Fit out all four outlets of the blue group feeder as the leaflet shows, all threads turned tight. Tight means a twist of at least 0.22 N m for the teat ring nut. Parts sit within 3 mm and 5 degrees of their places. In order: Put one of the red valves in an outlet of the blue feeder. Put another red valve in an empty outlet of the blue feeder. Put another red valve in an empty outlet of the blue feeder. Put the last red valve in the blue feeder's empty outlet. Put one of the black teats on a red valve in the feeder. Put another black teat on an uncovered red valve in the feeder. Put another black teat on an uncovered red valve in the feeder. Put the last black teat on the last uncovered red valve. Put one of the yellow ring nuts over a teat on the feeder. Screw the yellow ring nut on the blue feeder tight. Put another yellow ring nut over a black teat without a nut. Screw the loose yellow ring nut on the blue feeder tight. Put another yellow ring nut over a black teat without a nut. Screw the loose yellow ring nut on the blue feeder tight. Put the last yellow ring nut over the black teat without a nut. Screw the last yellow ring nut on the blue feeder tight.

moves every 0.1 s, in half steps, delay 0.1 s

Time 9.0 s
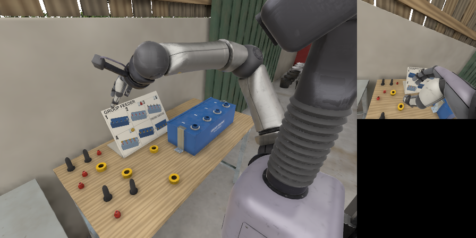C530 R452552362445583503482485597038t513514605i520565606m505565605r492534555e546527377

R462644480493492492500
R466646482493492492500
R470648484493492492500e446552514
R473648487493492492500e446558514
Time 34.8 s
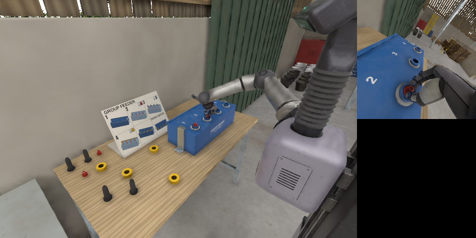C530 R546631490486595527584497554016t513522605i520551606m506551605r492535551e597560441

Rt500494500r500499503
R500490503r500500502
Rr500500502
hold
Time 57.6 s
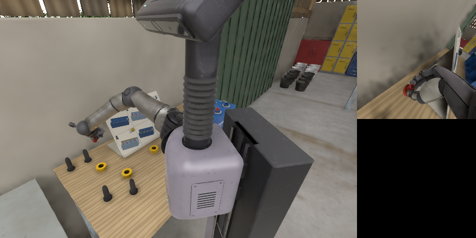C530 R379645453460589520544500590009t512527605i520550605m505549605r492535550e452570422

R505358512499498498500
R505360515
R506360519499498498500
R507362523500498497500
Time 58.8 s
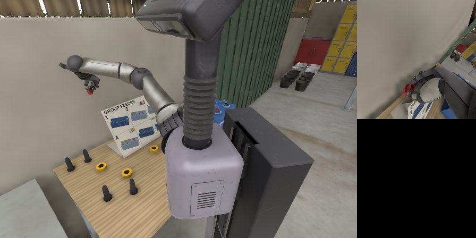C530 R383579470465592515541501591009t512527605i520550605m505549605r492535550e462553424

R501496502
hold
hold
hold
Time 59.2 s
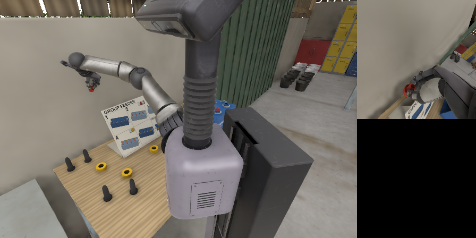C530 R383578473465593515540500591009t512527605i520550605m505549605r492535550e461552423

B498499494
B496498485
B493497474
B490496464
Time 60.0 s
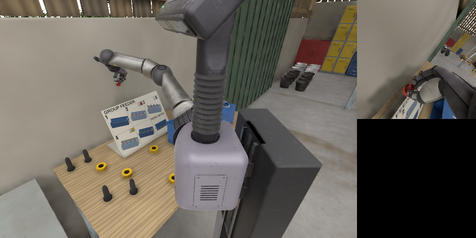C530 R417578498469593521556500583009t512527605i520550605m505549605r492535550e482552434

B480493427
B479493424
Rt503506498i499495499r500500499 B479493422
B478493422
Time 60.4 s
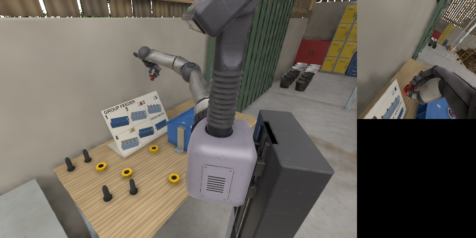C530 R466578521474593527573500568009t512527605i520550605m505549605r492535550e513552444

B479493423
B479493426
B481493430
B482494436
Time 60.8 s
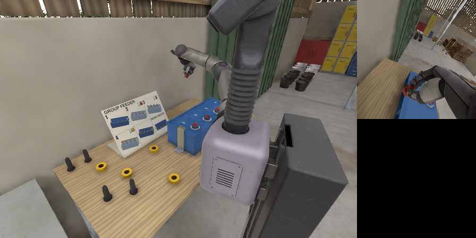C530 R520578533481593533587501549009t514528604i520550606m505549605r492535549e549552447

B484495443
Rt500505499m500501500 B486495451
B489496459
B492497469
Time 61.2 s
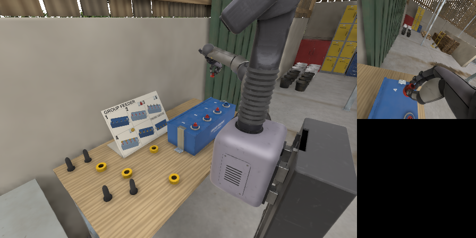C530 R561578533487592536594501534009t513527604i520550606m505549605r492535549e576552443

B495498480
B498499490
hold
hold
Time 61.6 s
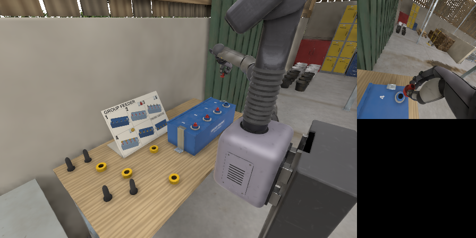C530 R573578532489593536596501529010t512527604i520550606m505549605r492535549e586552440

hold
hold
hold
R500498497
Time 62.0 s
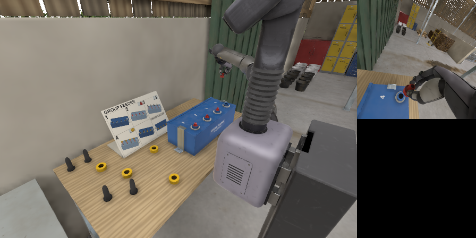C530 R572578532489593536596500529010t512527604i520550606m505549605r492535549e585552441

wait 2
R521508506499498498500
R543522516496498498500
R562552523494498500500
R566582525494498500500
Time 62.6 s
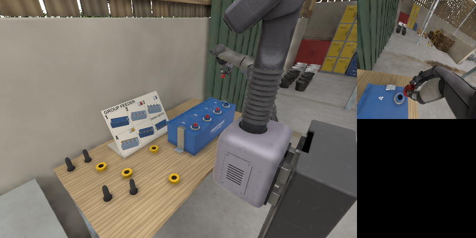C530 R576580533489593535596500529010t512527604i520550606m505549605r492535549e586553441

R557606520496498498500t502505499m500498499
R544616515497498497500
R529614509497498497500
R518606506
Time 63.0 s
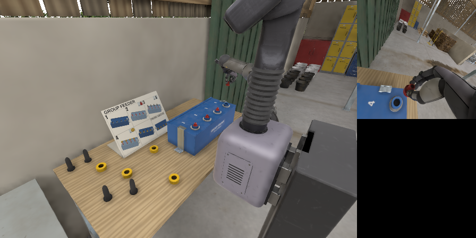C530 R586597537489594532595500530009t513527605i520550606m505548605r492535549e589561442

R510596502
R506586500498500501500
R504572499
R503560497
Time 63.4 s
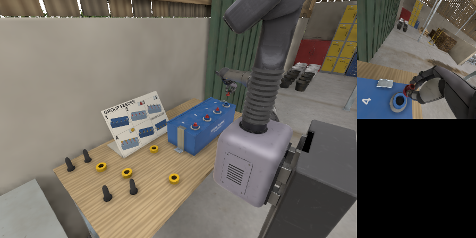C530 R589615539490595531595500531009t513527605i520550606m505548605r492535549e590567444

R500546497
R500536497
R500520497
hold
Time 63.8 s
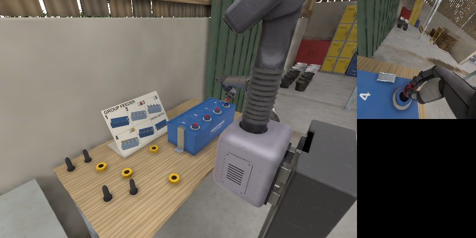C530 R589625539489595530595501531009t513527605i520550606m505548605r492535549e588570444

hold
R499498496
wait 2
Rm500501500
hold
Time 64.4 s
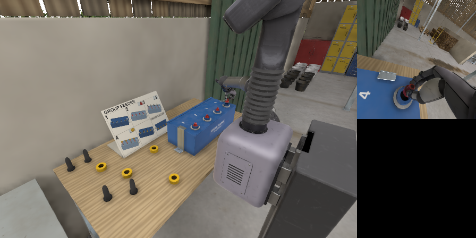C530 R589626539489595530595501531009t513527605i520550606m505548605r492535549e588570444

hold
R497500497502500496500m500499499
R495502497505502493500
R493506495506502492500
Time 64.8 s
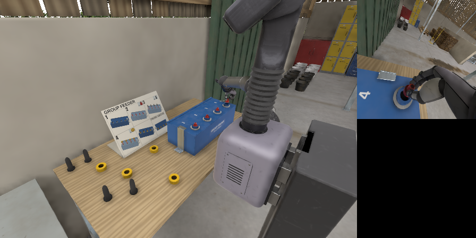C530 R589626539490595531595500531009t513527605i520550606m505549604r492535549e588570444

R492508494505502493500
R496510495503502495500
R497510497
R500510497
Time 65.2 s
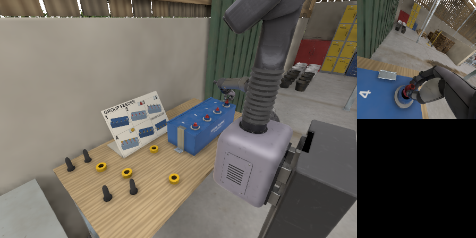C530 R588628538494594533595495530009t513527605i520550606m505548604r492535549e588571445

R499510496
R499510496
R500512497
R499512498
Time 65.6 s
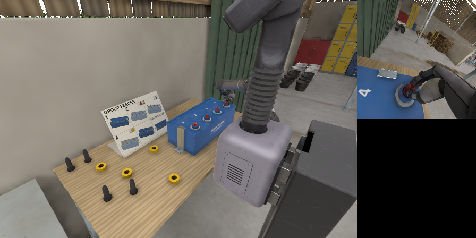C530 R588630538495594534595495529009t513527605i520550606m505548604r492535549e587571445

R499512498
hold
R500502497
hold
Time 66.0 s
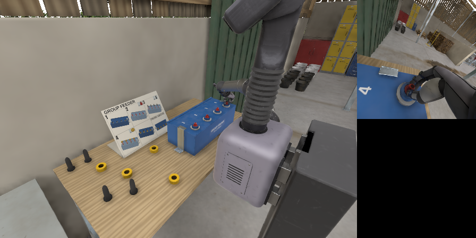C530 R588633538495594534595495529009t513527605i520550606m505548604r492535549e586572445

R500500497
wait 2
R500498497t500503499i500498499
R500496497t499500500i500499500
Rt500498500i500502500m500502500
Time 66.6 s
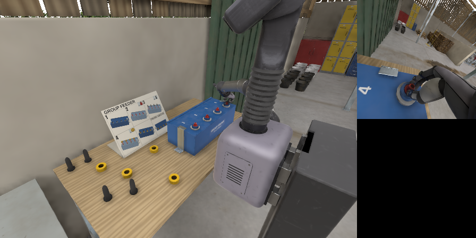C530 R588633538495594534595495529010t513527605i520550606m505548604r492535549e586572445

R497490497t500497500i500503500m500503500
R495472494501494502500t501496500i500504500m500505500
R488452486501486502500t500493500i500509500m500509501r500500502
R465446459501472502500t500486500i500515500m500517502r500499504
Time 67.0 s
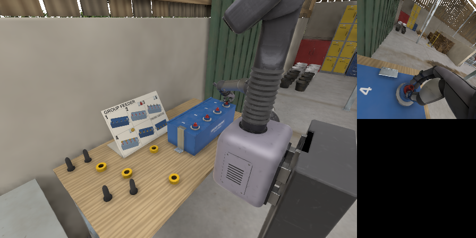C530 R588630538494594534595495531017t513523605i520554606m505552604r492535549e587571445

R434452430503460503500t500485500i500516500m500517502r500499504
R406462406503454503500r500499503
R391470398504454505500m500505500r500500502
R386476395505456503500
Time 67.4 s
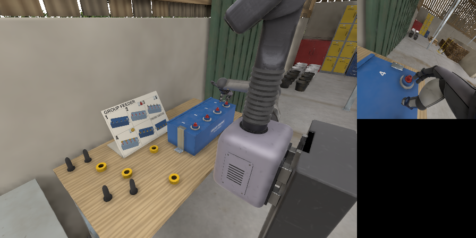C530 R576622526485593532585496552049t513508605i520571606m505570606r492533554e604573438

R385482393504458505500r500500501
R386486392503460503500
R388490391500462503500
R388494391500464503500
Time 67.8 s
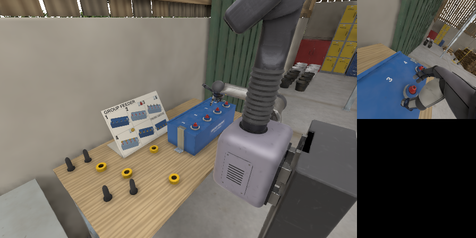C530 R555619507475592530569495572051t513507605i520571606m505571606r492534555e611585432

R388496391500464503500
R388500391500464503500
R388502391500464503500
R386502392500464503500
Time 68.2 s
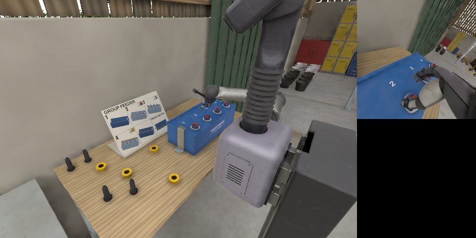C530 R535618488467591524552496585051t513507605i520571606m505571606r492533555e610583434

R386504392497464503500
R386506392497464503500e424414531
R386506392497464503500
R386508392498466504500
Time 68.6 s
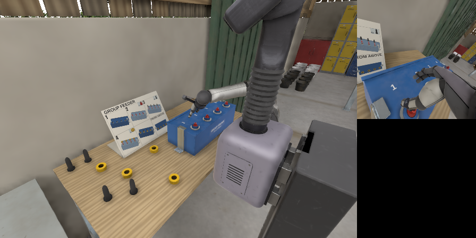C530 R515619469462591517532496595051t513507605i520571606m505571606r492533555e600568439

R386508392498466504500
R388510391498466504500
R386512392500464503500
R387514394500464503500e378472499
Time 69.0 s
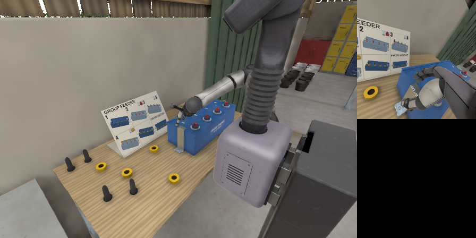C530 R495621450457590508512497599051t513507605i520571606m505571606r492533555e580555443

R387514394498464504500e376488491
R387516394498464504500e382494485
R387516394498464504500e383500477
R389520392498464504500e385508470
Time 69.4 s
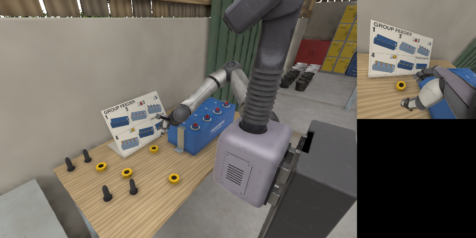C530 R474624431455589497490498599051t513507605i520571606m505571606r492533555e557551441

R389522392497464503500e386518463
R389526395497464503500e394524459
R389528395498462504500e400530454
R390534397498462504500e406538452
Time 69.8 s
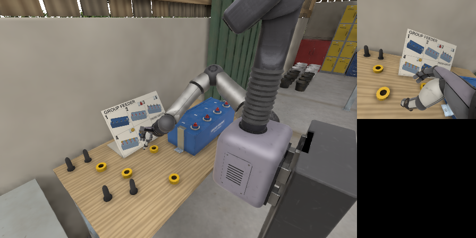C530 R454628412456589486468499595051t513507605i520571606m505571606r492533555e537553435

R391538398498462504500
R397544404498462504500
R403550412498462504500
R415554426497464503500
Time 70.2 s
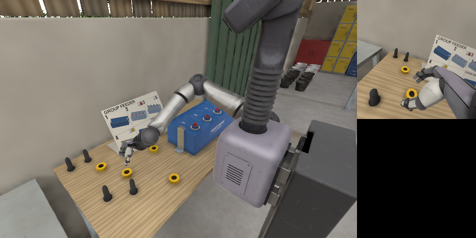C530 R435635393459588475447499585051t513507605i520571606m505571606r492533555e520560426

R428556438497466503500
R447558453500472503500
R463558469500476503500
R477552483500480503500
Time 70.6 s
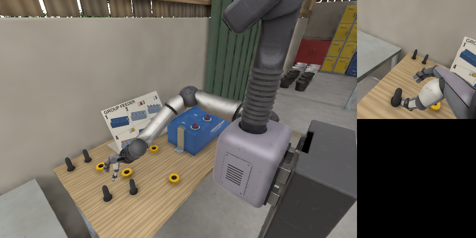C530 R423646382464587466431500572051t513507605i520571606m505571606r492533555e510570417

R488542492498486501500
R495526497500492500500
hold
hold
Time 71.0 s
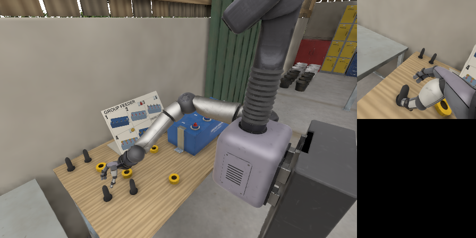C530 R421653380466586462425500566051t513507605i520571606m505571606r492533555e508576414

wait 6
R503500500
hold
hold
hold
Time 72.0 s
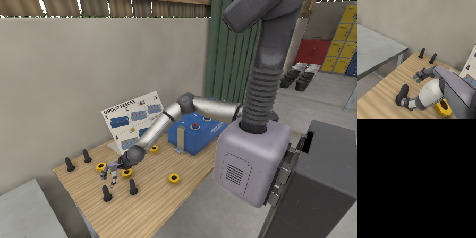C530 R421653380466586462425500566051t513507605i520571606m505571606r492533555e508576414

hold
R493512498t500504500i500497500m500495500
R486526496
R482536494t500504500i500497500m500495500e491540484
R484538493t500504500i500496500m500494500
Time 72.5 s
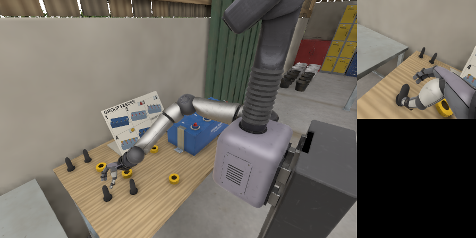C530 R420655380466586462425500567046t513509605i520569606m505567606r492533555e507578413

R486536493t500504500i500495500m500494500
R491532492t500504500i500494500m500494500
R496526493t499504500i500494500m500494500
R499520496t499505500i500493500m500494500
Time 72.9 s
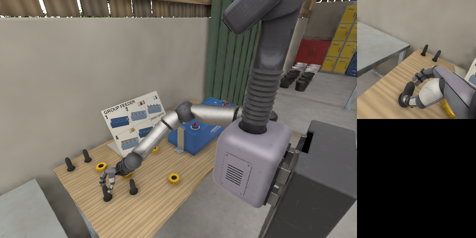C530 R417662379467586462425500566036t513514605i520564606m505560606r492533555e506585410

Rt500505500i500493500m500494500
R500504497t500505500i500493500m500494500
Rt500505500i500493500m500494500
Rt500503500i500493500
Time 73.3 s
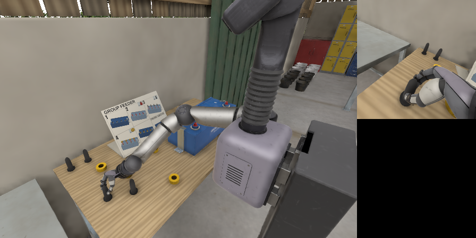C530 R417664379466586462425500566022t513519605i520555606m505553606r492533555e506587409

Rt500501499i500493499m500499499
Rt500506499i499497499m500497499
Ri499499499m500497499r500500499
R502494499r500501498
